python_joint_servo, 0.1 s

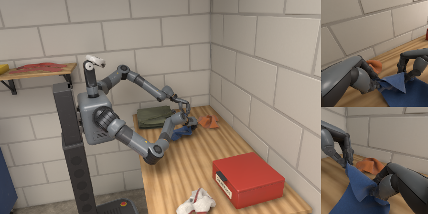R joints 37 36 -45 100 23 -50 75, 666 -20 53, 17 52 -84, 98 -7 16, 0, tips 16 36 125, 24 53 126, 6 52 127, -13 49 121. L joints 101 59 -117 97 80 -8 60, 688 80 107, 1 -40 -92, -94 31 -15, 0, tips 15 -37 124, 24 -50 125, 6 -52 126, -13 -47 121. Torso joints 567. Base. Camera -80 -1425 844, 33 87 -37, 92 -38 -6
right.servo_j([0.643, 0.621, -0.793, 1.743, 0.394, -0.865, 1.310])
right.gripper.move(0.000)
right.move_thumb(0.016, 0.036, 0.125)
right.move_index(0.024, 0.053, 0.126)
right.move_middle(0.006, 0.052, 0.127)
right.move_ring(-0.013, 0.049, 0.121)
left.servo_j([1.765, 1.028, -2.034, 1.691, 1.404, -0.139, 1.052])
left.gripper.move(0.000)
left.move_thumb(0.015, -0.037, 0.124)
left.move_index(0.024, -0.050, 0.125)
left.move_middle(0.006, -0.052, 0.126)
left.move_ring(-0.013, -0.047, 0.121)
torso.move(0.567)
base.move(0.000, 0.000, 0.000)

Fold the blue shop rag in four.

right.servo_j([0.646, 0.602, -0.800, 1.687, 0.378, -0.818, 1.298])
right.move_thumb(0.023, 0.080, 0.100)
right.move_index(0.022, 0.026, 0.112)
right.move_middle(0.006, 0.035, 0.116)
right.move_ring(-0.013, 0.048, 0.121)
left.servo_j([1.724, 0.943, -2.045, 1.574, 1.456, -0.087, 0.999])
left.move_thumb(0.023, -0.079, 0.101)
left.move_index(0.022, -0.025, 0.112)
left.move_middle(0.006, -0.037, 0.118)
left.move_ring(-0.013, -0.048, 0.121)
